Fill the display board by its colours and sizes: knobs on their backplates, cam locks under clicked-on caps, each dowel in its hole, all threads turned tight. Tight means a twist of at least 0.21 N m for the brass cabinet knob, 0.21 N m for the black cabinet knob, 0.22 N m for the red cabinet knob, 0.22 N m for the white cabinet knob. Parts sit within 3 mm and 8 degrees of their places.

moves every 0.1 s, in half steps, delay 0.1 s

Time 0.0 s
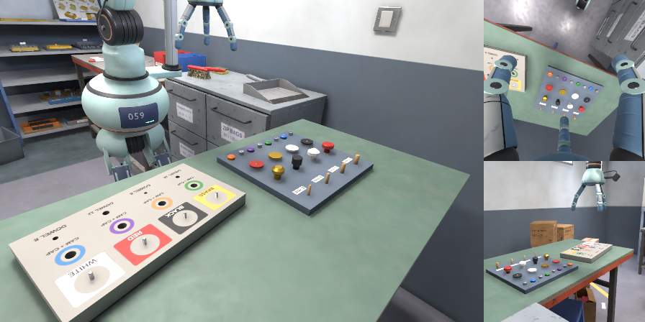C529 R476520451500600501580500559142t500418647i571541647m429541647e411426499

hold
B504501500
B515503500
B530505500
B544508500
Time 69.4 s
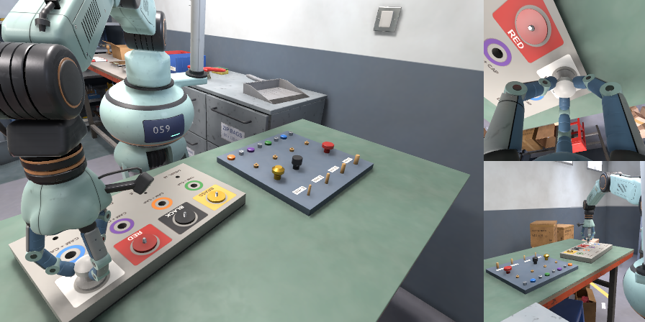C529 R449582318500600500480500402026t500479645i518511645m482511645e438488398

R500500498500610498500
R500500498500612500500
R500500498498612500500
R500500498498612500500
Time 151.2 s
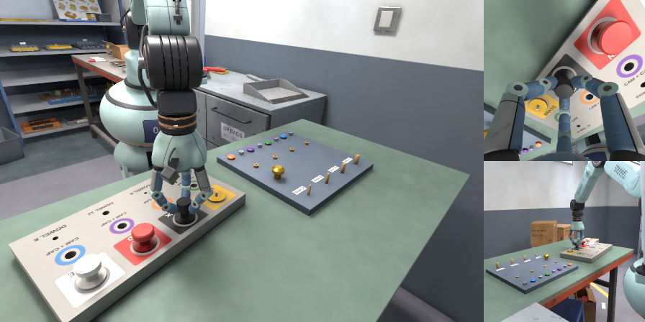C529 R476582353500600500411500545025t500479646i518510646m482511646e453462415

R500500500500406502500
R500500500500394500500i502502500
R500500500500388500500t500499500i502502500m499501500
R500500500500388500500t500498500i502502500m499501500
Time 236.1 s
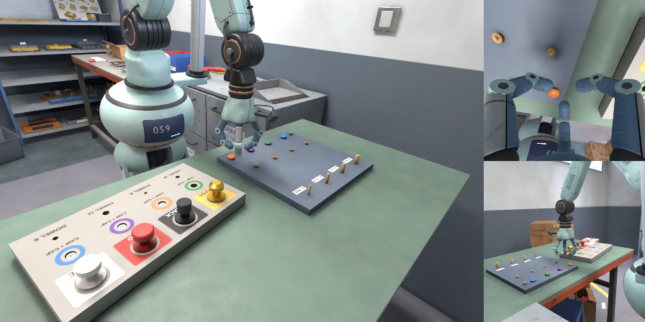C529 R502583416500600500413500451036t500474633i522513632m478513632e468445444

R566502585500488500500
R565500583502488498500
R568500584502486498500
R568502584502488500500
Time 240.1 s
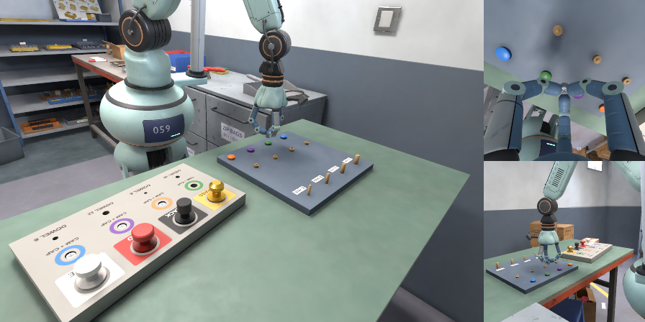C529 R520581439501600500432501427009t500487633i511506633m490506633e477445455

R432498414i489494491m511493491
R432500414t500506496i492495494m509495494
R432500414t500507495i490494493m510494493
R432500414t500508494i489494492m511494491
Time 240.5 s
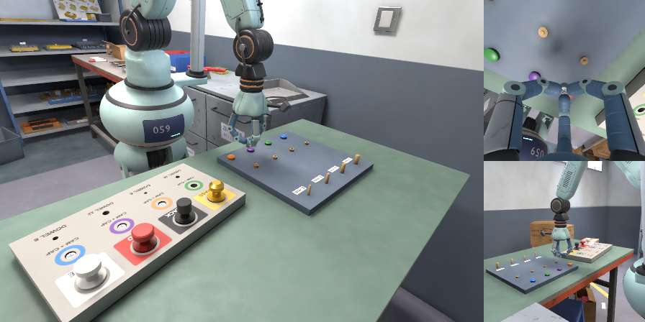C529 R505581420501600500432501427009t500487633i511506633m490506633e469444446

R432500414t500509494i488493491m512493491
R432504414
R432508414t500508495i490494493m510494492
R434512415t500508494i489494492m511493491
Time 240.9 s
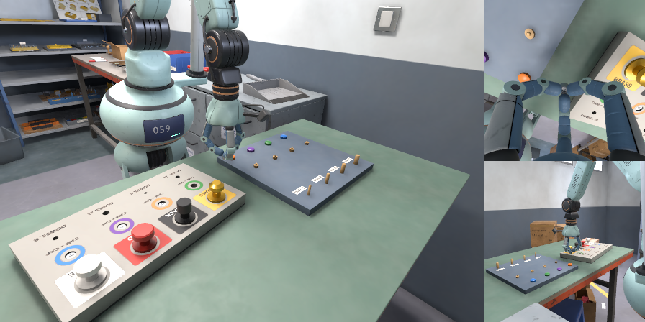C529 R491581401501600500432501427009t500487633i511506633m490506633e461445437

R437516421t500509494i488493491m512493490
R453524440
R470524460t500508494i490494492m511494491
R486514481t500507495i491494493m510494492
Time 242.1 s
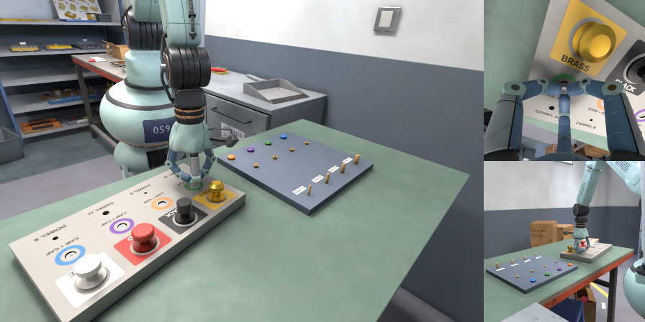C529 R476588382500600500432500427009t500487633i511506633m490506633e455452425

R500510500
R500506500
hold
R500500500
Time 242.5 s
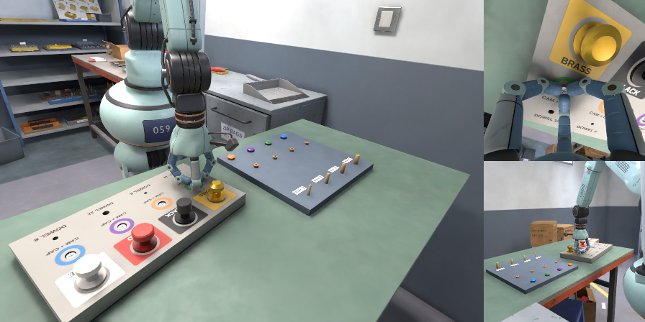C529 R476590382500600500432500427009t500487633i511506633m490506633e456454424

hold
Rt500505497i494496496m506496495
R500502500t500502499i498499499m502498499
Rt500499500i501501500m499501500
R500502500t500497500i503502500m497502500
R500498500t500494500i505503500m495503500
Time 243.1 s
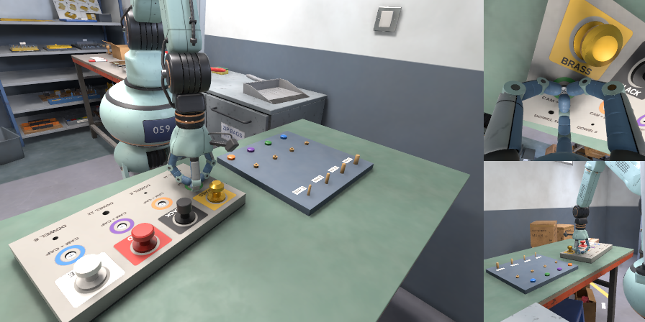C529 R476590382500600500432500427009t500487633i511506633m490506633e456454424

R504482504t500485500i514508500m486508500
R509464513t500486501i513507500m487508500
R525452534t500490500
R543450556
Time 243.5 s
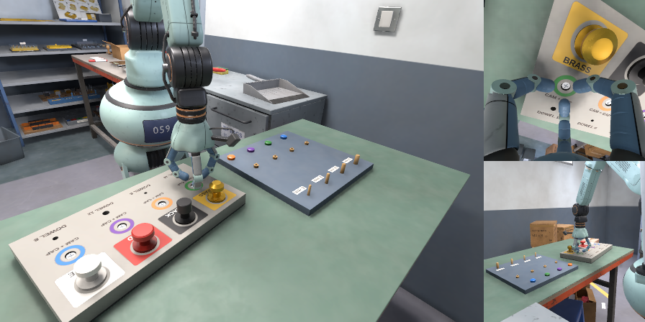C529 R477587383500600500432500427035t500473634i522512633m479512633e456451427

R554464572t500499499
R561482579t500500499
R563494583
R565498583
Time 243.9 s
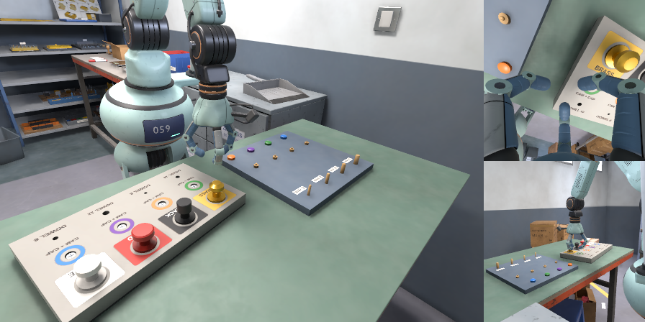C529 R488579397500600499432500427044t500470633i526515633m474515633e459444438

R563500583
R563500583
R563500583
R563500583
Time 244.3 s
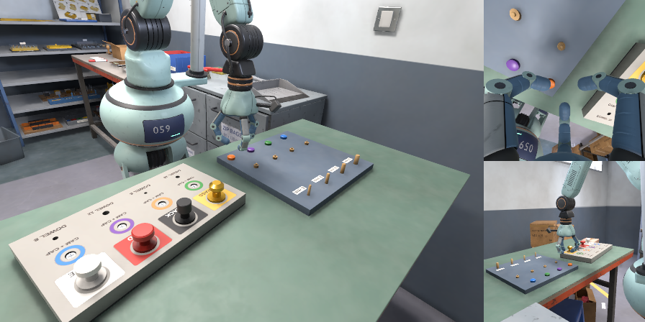C529 R502578416500600499432499427044t500470633i526515633m474515633e466442446

R566500585
R566502585
R562506583
R563508583
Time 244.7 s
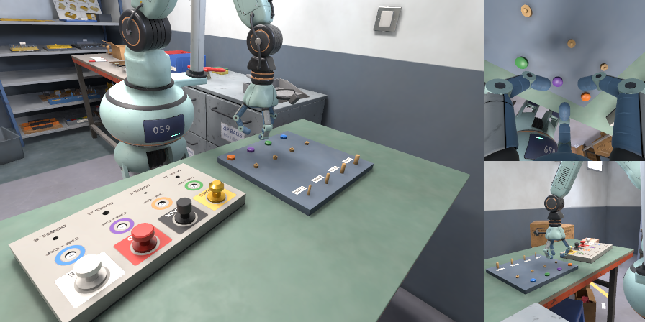C529 R516579434500600499432499427044t500470633i526515633m474515633e473442454

R563512583
R561518579
R559526575
R554534572
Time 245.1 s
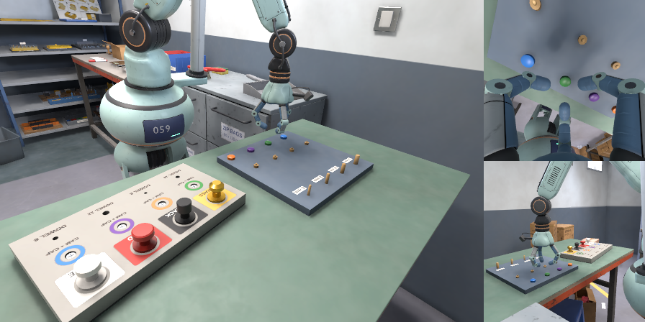C529 R529581452499600499432499427044t500470633i526515633m474515633e482446462

R539538551
R523534528
R509520511
hold
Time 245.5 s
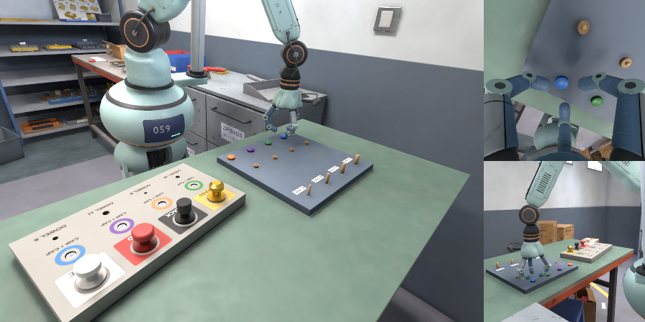C529 R538589464499600499432499427044t500470633i526515633m474515633e491453467

hold
hold
R500510500t500506500i495497499m505497499
R500520500
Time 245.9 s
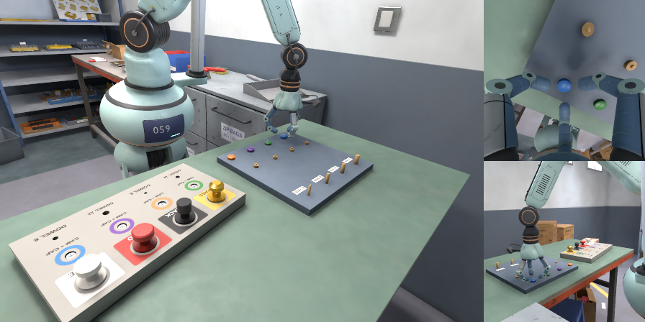C529 R538590464500600500432500427044t500470633i526515633m474515633e491453467

R500520500t500505500i495498500m505497500
R500516500t500504500i496498500m504497500
Ri496498500m504497500
Rt500503500i496497500m504497500
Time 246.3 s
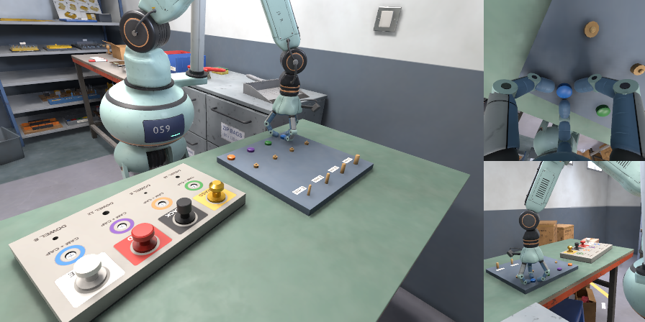C529 R538594464500600500432500427031t500476633i521512633m480512633e493456467

R500502500t500503500i496498500m504498500
Rt500503500i496498500m504498500
Rt500503500i496498500m504498500
R500500500t500504500i498499500m500500501
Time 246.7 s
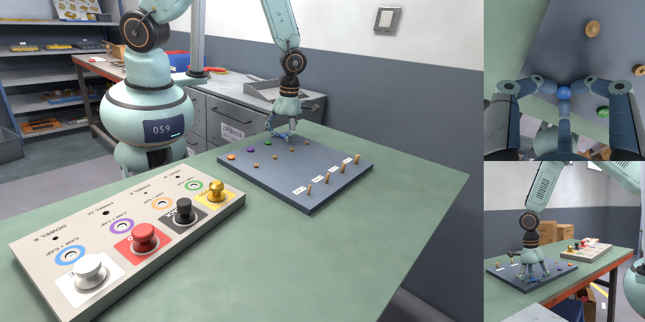C529 R538594464500600500432500427021t500480632i516509633m484509632e494456467

R500494500t500501499i497499498m502499498
R500486498t500504497i492496495m508496495
R500472498t500507494i488492490m513493490
R495460492t500508495i488492491m513493491
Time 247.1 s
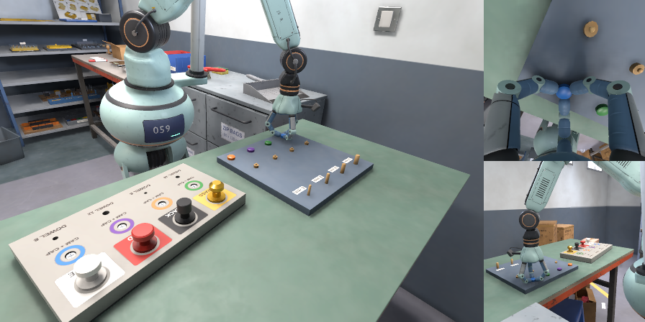C529 R538593464500600500432500427019t500482633i515509633m485509632e493455467

R477452470t500508495
R457452446
R444460429
R439470421
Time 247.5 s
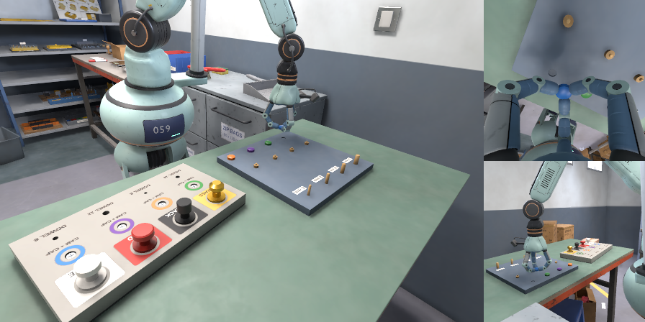C529 R533582458500600500432500427017t500482632i514508632m486508631e485448464

R439478419
R437482419500502502500
R437486417
R437488417
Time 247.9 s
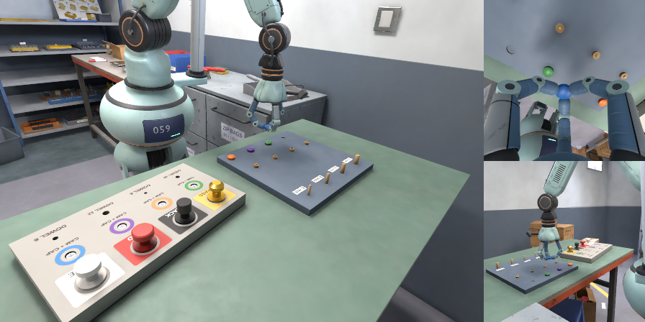C529 R520577440500600500431500427017t500482632i514508632m486508631e474442457

R436488415
R437490417
R437494417
R437494417498502500500
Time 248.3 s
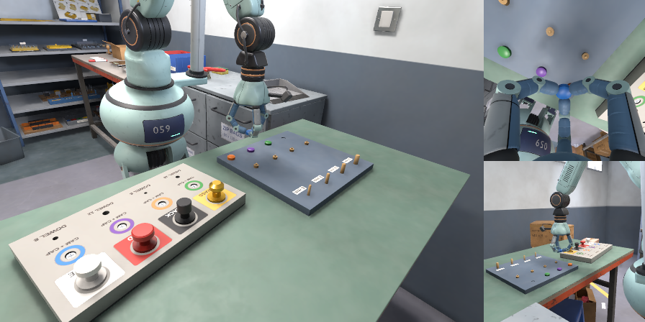C529 R506574422500600501431501427017t500482632i514508632m486508631e465440450

R434496415
R437496417
R437498417
R437500417500502502500
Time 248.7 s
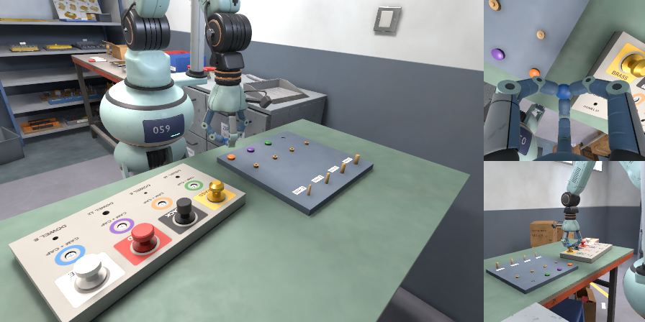C529 R492573403501600500431501428017t500482632i514508632m486508631e458440443

R434500415
R434500415
R437500417
R437500417
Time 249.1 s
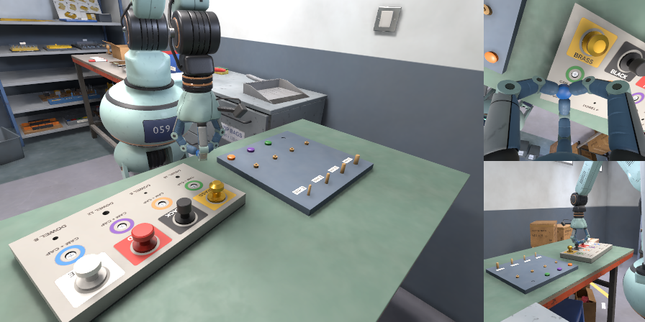C529 R478573385501600501430501429017t500482632i514508632m486508631e453444434

R436500415498502502500
R437500417
R437504417
R437508417
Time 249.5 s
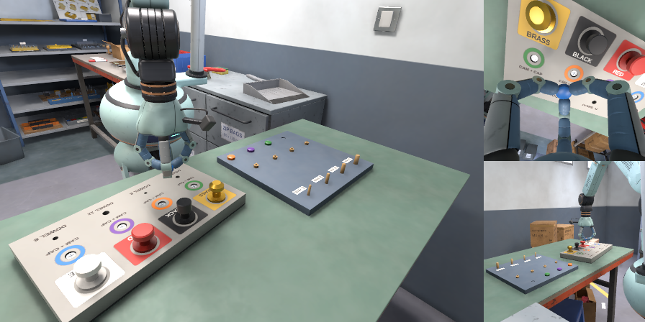C529 R464573366500600501429501429017t500482632i514508632m486508631e447449425

R437510417
R437514417498502500500
R437522419
R439528421
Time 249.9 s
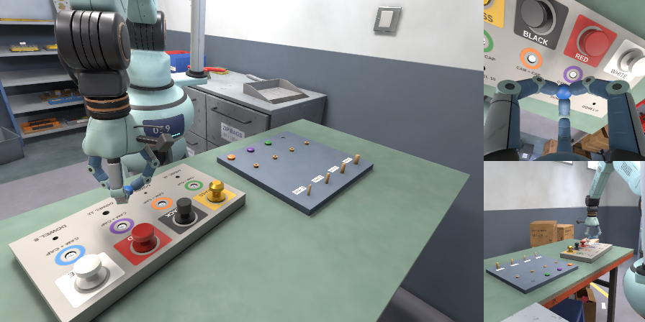C529 R450576348500600501429501430017t500482632i514508632m486508631e440458414

R441536425
R450544434
R466546455
R482538477
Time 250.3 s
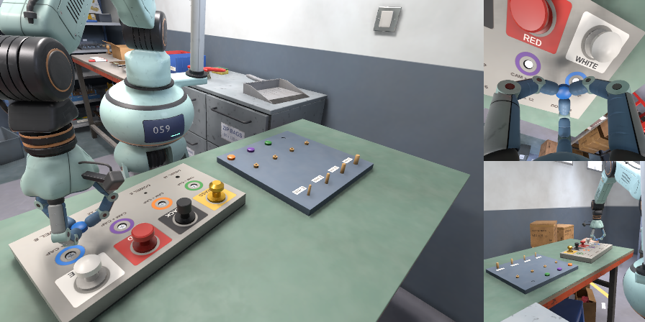C529 R437584331500600501429501430017t500482632i514508632m486508631e433473404

R493522491
R500508498498502500500
hold
hold
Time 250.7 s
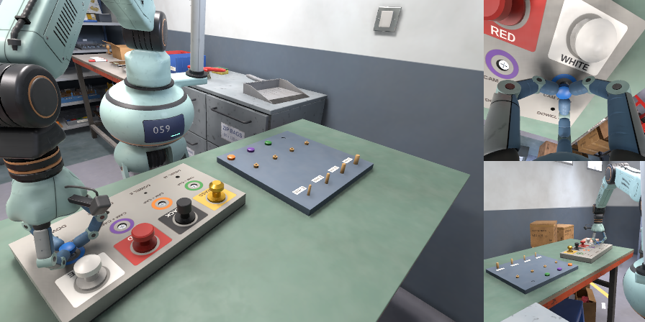C529 R435589328500600500428500430017t500482632i514508632m486508631e432478401

R502504498
R502508498
R502510498
R502508500
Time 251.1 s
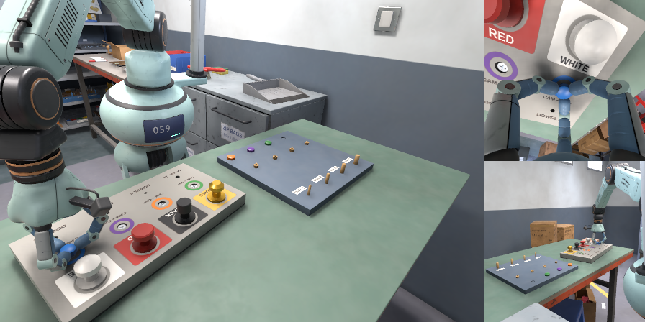C529 R435590328500600500428500430017t500482632i514508632m486508631e432479401

R500506500
R500504500
hold
R500504500
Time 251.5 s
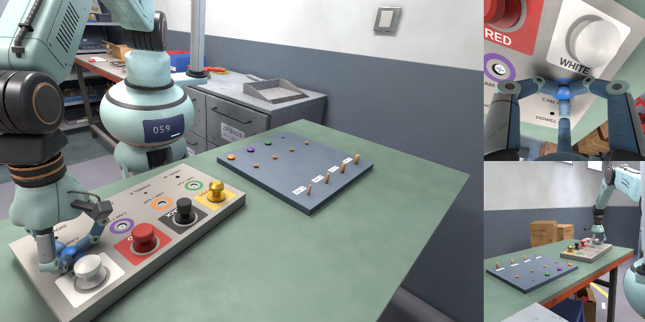C529 R435591328500600500428500430017t500482631i514508632m486508631e432480400

Rm511493492
hold
Rt500506497i490495494m509494495
R500502500t500502499i497498498m503498498
R500500500t500499500i501500500m499501500
Rt500497500i503501500m498502500
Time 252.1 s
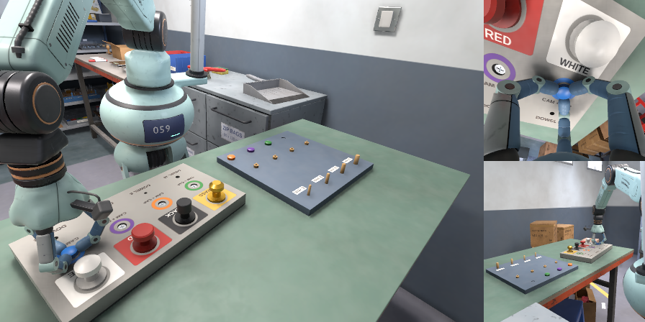C529 R435591328500600500428500430018t500482632i514508632m486508632e432480400

R500498500t500496500i504502500m496502500
R500490500m497502500
R502484502i503502500m497502500
R502488502
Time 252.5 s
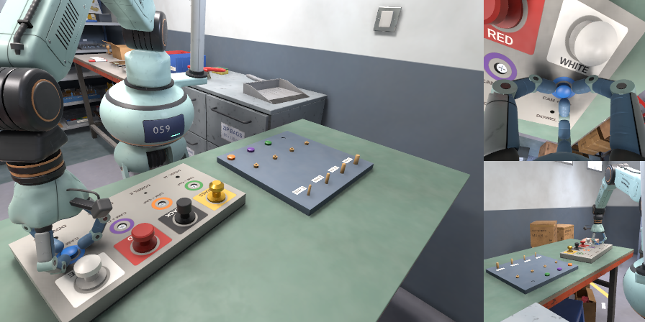C529 R435589328500600500428500430026t500478632i518510632m482510632e432479401

Rt500499501m498501501
Ri501501501
hold
Rt500506500i496498500m504498500
R500498500
R500496500i496497500m504497500
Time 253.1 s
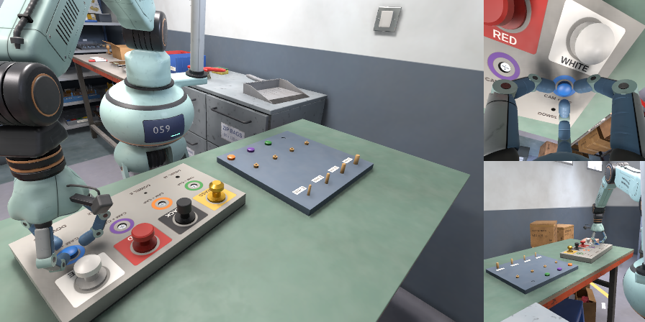C529 R435589328500600500428500430028t500478633i519511633m481511633e432478401

Rt500503500i496498500m504497500
Rt500503500i496498500m504497500
Rt500503500i496498500m505498500
Rt500504500i496498500m505498500
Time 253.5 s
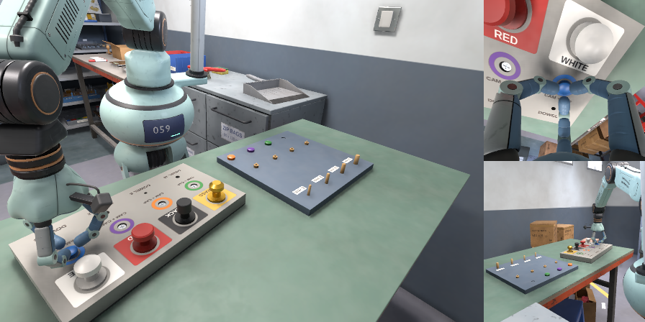C529 R435588328500600500428500430016t500484632i514508632m486508633e432478401

R500506500t500504500i496498500m505498500
R500512500t500504500i496497500m504497500
R500516500t500504500i496497500m504497500
R500522500t500504500i496498500m504498500
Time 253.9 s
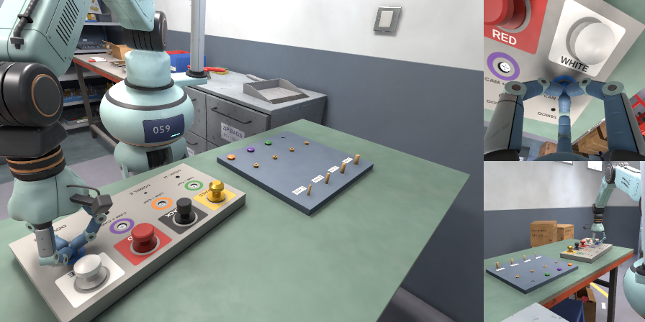C529 R435589328500600500428500430005t500489632i509506632m491505632e432478401

R500528500t500504501i496498501m504498501
R500530502t500503501
R500530500t500503501i497498501
R500528500t500504501i496498501
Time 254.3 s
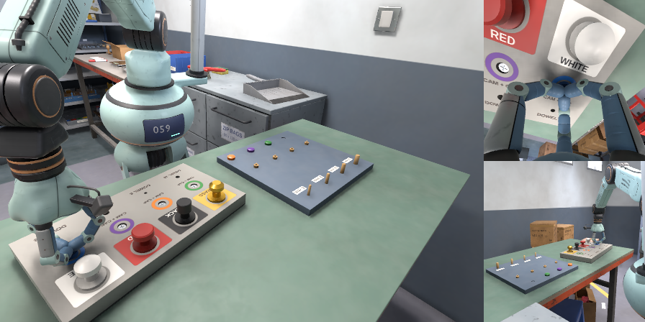C529 R435589328500600499428499430000t500492632i507504632m493504632e432479401

R500516500
R500506500i500499500
R500504500t500509493i488492490m512493490
Rt500518484i477486476m523487476
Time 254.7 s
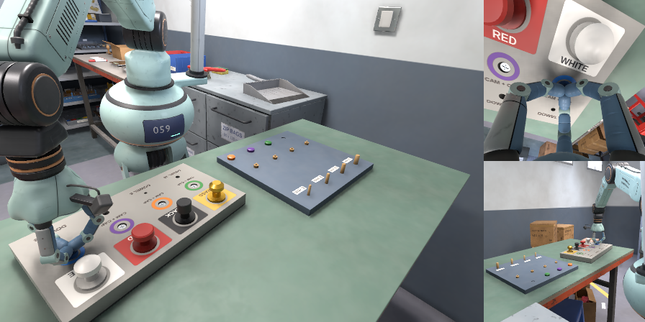C529 R435589328500600500428500430000t500492634i507504634m494504634e432478401

Rt500523477i471483464m529483463
Ri472485466m527483465
R500498500t500521480i473485468m527484467
R500480500t500512488i481490479m518489479
R503462506t500494498i502502495m497501495
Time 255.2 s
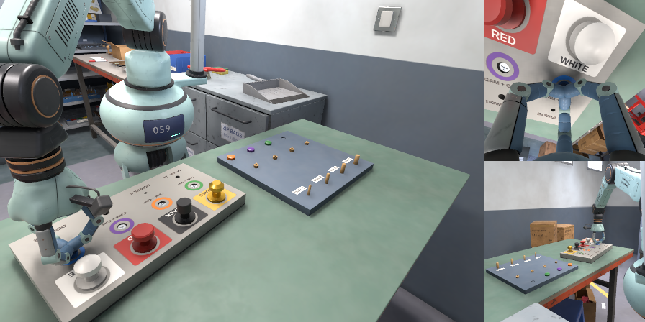C529 R435589328500600500428500430000t500494632i506502632m495503632e432478401

R519452528t500479501i518512500m481511500
R539456555500502500500t500477503i520513502m479512502
R553466576500504500500
R560482587502506500500
